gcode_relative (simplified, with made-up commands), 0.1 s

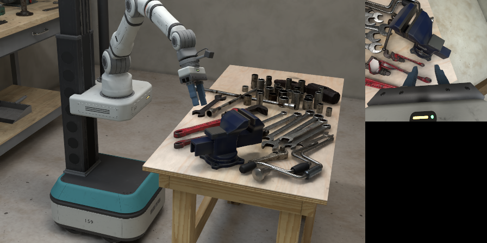R 613 -503 172, 40 -35 -85, -25 -93 27, 43. Camera 1060 -2075 808, -28 87 -40, 95 32 3

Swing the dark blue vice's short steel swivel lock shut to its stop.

G91 G1 X-0.7 Y0.1 Z1.0 A0.0 B0.0 C0.0 S79.0
